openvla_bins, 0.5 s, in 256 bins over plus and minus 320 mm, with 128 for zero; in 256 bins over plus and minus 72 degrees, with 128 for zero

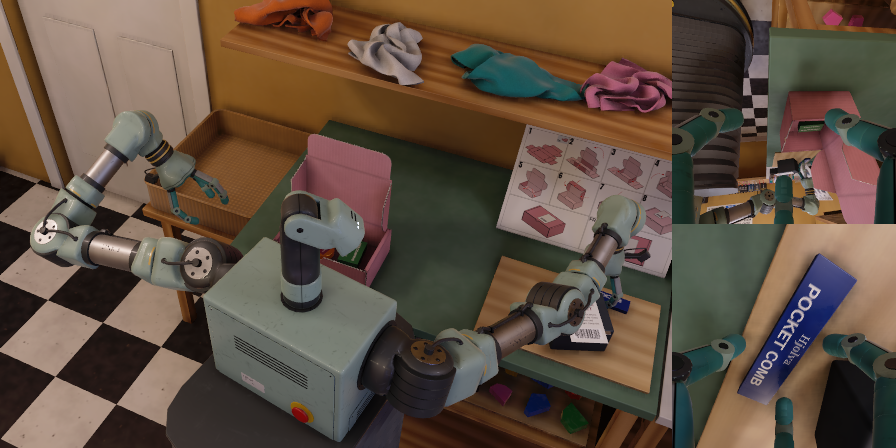R 595 155 1593, -2 72 69, -47 60 -64, 77, tips 0 -46 146, 40 24 146, -41 24 147. L -294 -47 1573, 57 66 49, -11 -53 84, 82, tips 0 49 147, 42 -24 147, -43 -25 147. Base. Camera 1237, 2 -72 -69

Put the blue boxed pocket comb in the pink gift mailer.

128 129 129 128 128 128 122 128 131 128 125 126 128 131 126 128 128 128 128 128 128 128 147 128 128 128 128 128 128 128 128 128 128 128 128
